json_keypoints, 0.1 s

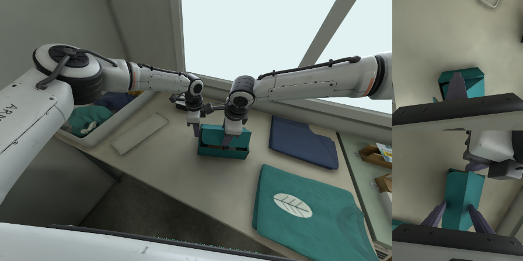R 515 -73 144, 26 0 -97, 97 0 26, 71. L 553 52 87, 0 -7 -100, 100 0 0, 0. Base. Head 7 49. Camera 145 10 576, 66 8 -75, 12 -99 0
{"right": {"points": [483.8, -73.6, 260.0, 471.0, -73.4, 132.3, 558.9, -73.1, 156.0]}, "left": {"points": [553.3, 60.5, 206.2, 563.3, 51.7, 86.5, 543.3, 51.7, 86.5]}, "base": [0.0, 0.0, 0.000], "head": [0.116, 0.849]}

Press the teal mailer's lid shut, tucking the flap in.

{"right": {"points": [497.3, -73.1, 240.2, 490.5, -73.3, 112.0, 577.1, -72.9, 139.7]}, "left": {"points": [554.1, 59.4, 197.1, 564.3, 51.1, 77.4, 544.3, 51.1, 77.4]}, "head": [0.117, 0.847]}
